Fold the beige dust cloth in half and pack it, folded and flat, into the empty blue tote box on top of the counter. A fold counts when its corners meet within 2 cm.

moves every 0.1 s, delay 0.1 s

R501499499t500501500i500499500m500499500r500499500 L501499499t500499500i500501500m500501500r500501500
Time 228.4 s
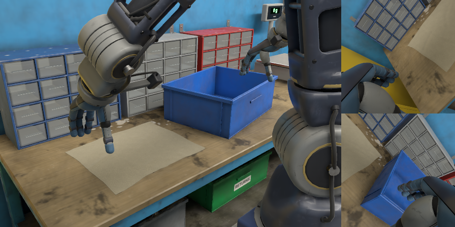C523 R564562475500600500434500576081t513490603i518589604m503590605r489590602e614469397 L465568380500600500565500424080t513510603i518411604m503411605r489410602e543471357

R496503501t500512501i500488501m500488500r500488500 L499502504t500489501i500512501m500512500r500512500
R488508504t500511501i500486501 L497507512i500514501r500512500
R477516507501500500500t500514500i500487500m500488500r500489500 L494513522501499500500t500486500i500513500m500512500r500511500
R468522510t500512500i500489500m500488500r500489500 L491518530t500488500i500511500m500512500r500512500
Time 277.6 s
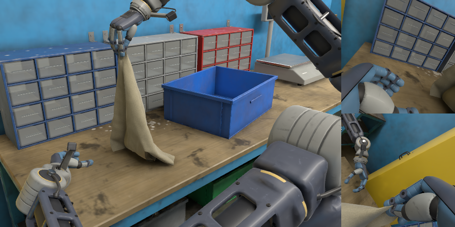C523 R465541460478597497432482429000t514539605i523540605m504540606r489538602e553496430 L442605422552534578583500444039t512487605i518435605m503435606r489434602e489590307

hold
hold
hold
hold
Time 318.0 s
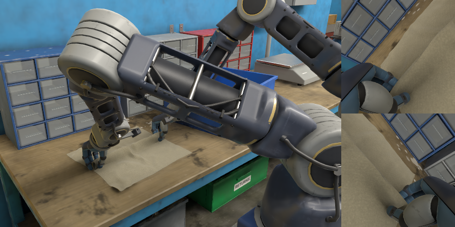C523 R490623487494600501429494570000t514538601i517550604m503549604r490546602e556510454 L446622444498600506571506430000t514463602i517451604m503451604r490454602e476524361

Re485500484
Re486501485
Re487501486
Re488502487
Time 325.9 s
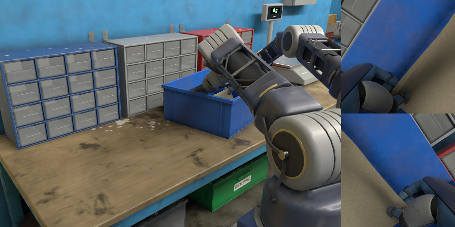C523 R564612584489599513424483563000t514538602i517550605m503548604r490545602e600542489 L524612536490599504577510437000t515463602i518451605m503452604r490454602e533539441

R493503504 L492503504
R497500501 L497500502
R499499500
L500499499
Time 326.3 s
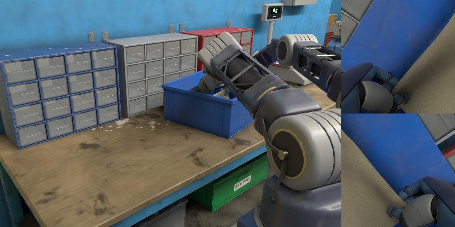C523 R561613586489599513424483563000t514538602i517550605m503548604r490545602e598546489 L522614538490599504577510437000t515463602i518451605m503452604r490454602e533541441

hold
hold
hold
R500498499501500501500 L499498499
R498498500t500507497i500492497m500499499r500502500 L498498500501500501500t500493497i499507498m500501500r500499500
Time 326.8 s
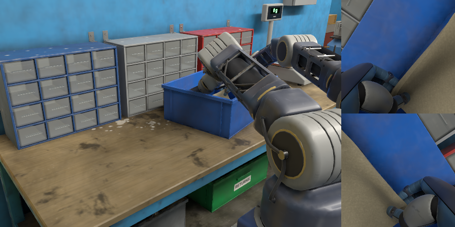C523 R561613586488598514425482563000t514538602i517550605m503548604r490545602e599545489 L521614538490599504577510437000t515463602i518451605m503452604r490454602e533541441

R497499501501500502500t500496501i501499499m500503501r500506500 L497499501502500502500t499503501i500500499m500497501r500494500
R497499502502499502500t499487502i501505500m500507501r500510500 L497499502502500502500t498513503i500494501m500493502r500490500
R497498503502500502500t499482503i500509501m500510502r500507500 L496498503502500502500t498518503i500490501m500490502r500492500
R495496502502500503500t499486502i500508501m500506501r500507500 L496497503502500503500t499513502i500493501m500494501r500494500
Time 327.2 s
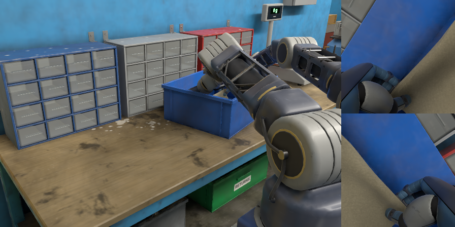C523 R560613588485598516425479563014t513528603i518554605m503555605r490554602e599548490 L519613539487599507576514437014t513473604i518446605m503445605r490446602e533542442

R495495502503500503500t500489501i500508500m500506500r500508500 L496495502502500503500t500510500i500493500m500493500r500492500
R496492502503500503500t500495500i500504500 L496492502502500503500t500504500i500497500m500497500r500495500
R498485500t500496500i500504500m500504500r500505500 L498484501502500502500t500504500i500496500m500496500r500495500
R501476498t500497500i500503500m500504500r500504500 L502476498t500504500i500496500m500496500r500496500
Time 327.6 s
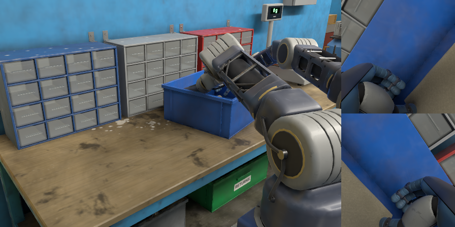C523 R558610589481596519426474562030t513518604i518561605m503561605r490561602e599547490 L518610541483598510576519438029t513482605i518440605m503440606r490439602e534541442

R506467494t500497500 L505468494
R510462490499500499500t500497500i500503500m500503500r500503500 L510463490499500499500t500503500i500497500m500497500r500497500
R516462485498500498500i500502500 L516462486498500498500t500502500
R521465481497500497500t500498500i500502500m500502500r500502500 L521464482497500497500t500502500i500498500m500498500r500498500
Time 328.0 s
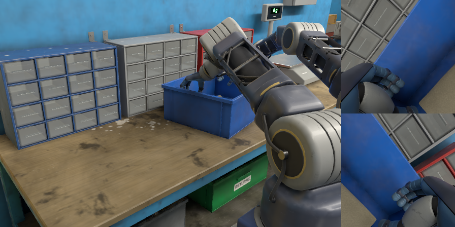C523 R562595585483597517425476562037t513515604i518564605m503564605r490565602e602531486 L522595537485598509576518437036t512485605i518436605m503436606r490435602e534529438

R525467478497500496500 L525467478496500495500
R527469476496500495500t500498500i500502500 L527469476496500495500t500502500i500498500r500498500
R528469476495500494500i500501500m500501500r500501500 L528470476496500495500r500499500
R528469476495500494500t500498500i500502500m500502500r500502500e501469482 L528471476496500494500t500502500i500498500m500499500r500498500
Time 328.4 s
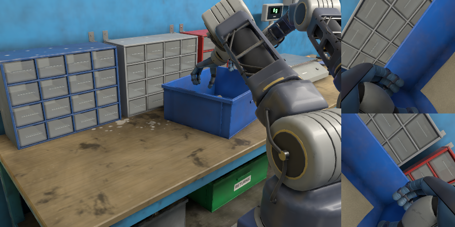C523 R574581575490599512424485563040t512513604i518566605m503566605r490566602e606514478 L534581527492600503577509437040t512487604i518434605m503434606r489434602e534515431

R528470475496500495500i500501500e502471481 L528470476495500494500i500499500r500499500
R528470475496500495500t500498500i500502500e504473481 L528470476495500495500t500502500i500499500m500498500r500498500
R528471477495500495500i500501500r500501500e504478483 L528471476496500495500i500499500r500499500
R525472478496500495500i500501500m500501500 L525473478496500495500r500499500
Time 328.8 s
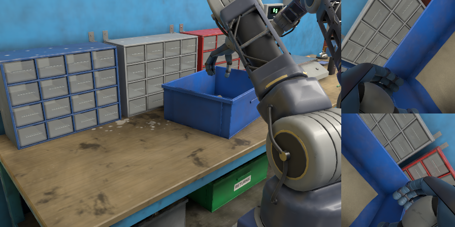C523 R587568565498600505423495564044t512511604i518568605m503567605r490568602e607501470 L547568517500600497577498436043t512489604i518433605m503433606r489432602e536505425

R519479483497500496500 L518480483497500497500
R511487489 L512487489498500498500
R505494495499499499500 L506493495
hold
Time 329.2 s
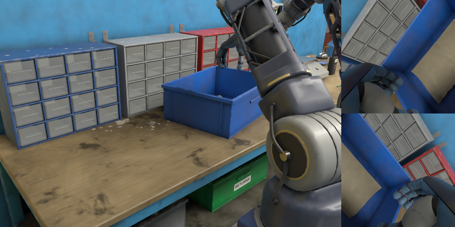C523 R593562560502600502423500564044t512511604i518568605m503568605r490568602e608497466 L553562512503600494577493436044t512489604i518432605m503432606r489432602e537502422

R500499499
hold
L499500497
L494502490503502499500
L487504481506504497500e478485478
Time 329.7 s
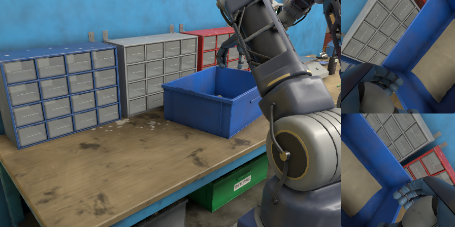C523 R593562560502600502423500564045t512511604i518568605m503568605r490568602e608497466 L552563511504600494577493436044t512489604i518432605m503432606r489432602e535500420

L478506471508506496500
L472510464510507495500
L472511461511507494500
L475510463510507494500
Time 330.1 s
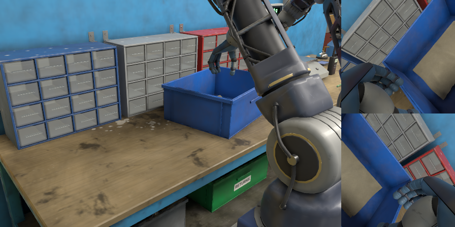C523 R593562560502600502423500564045t512511604i518568605m503568605r490568602e608497466 L542567499510599507570498428044t512489605i518432605m503432606r489432602e524489402

L482507472507505496500
L489504483505503497500
R501499499 L495502492
L498500497
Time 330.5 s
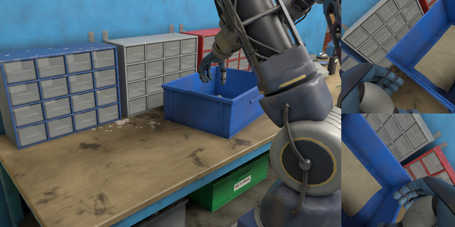C523 R593562560502600502423500564045t512511604i518568605m503568605r490568602e608497466 L535570489517597516565502424044t512489605i518432605m503432606r489432602e523485392

hold
hold
hold
R500498498
hold
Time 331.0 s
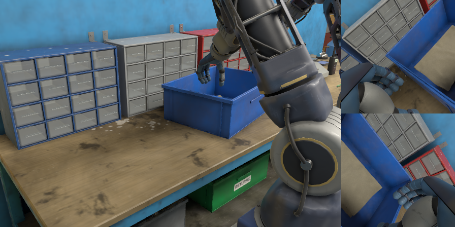C523 R593562560502600502423500564045t512511604i518568605m503568605r490568602e608497466 L535570489517597516565502424044t512489604i518432605m503432606r489432602e522485392

R500499499 L500499498
hold
hold
hold
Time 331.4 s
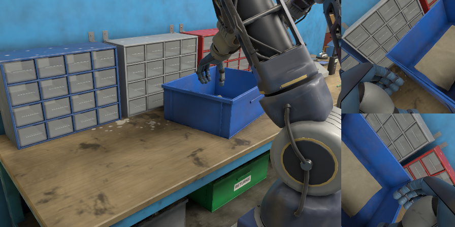C523 R593562560502600502423500564045t512511604i518568605m503568605r490568602e608497466 L535570488517597516565502424044t512489604i518432605m503432606r489432602e522485392

hold
hold
hold
hold
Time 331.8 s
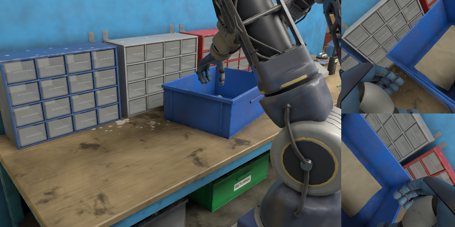C523 R593562560502600502423500564045t512511604i518568605m503568605r490568602e608497466 L535570488517597516565502424044t512489605i518432605m503432606r489432602e522485392

hold
hold
hold
hold
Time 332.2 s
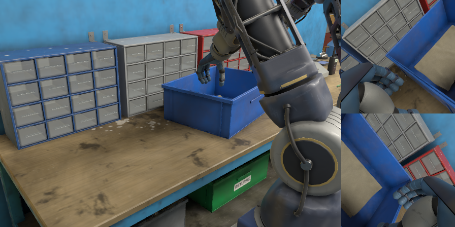C523 R593562560502600502423500564045t512511604i518568605m503568605r490568602e608497466 L535570488517597516565502424044t512489605i518432605m503432606r489432602e522485392

done
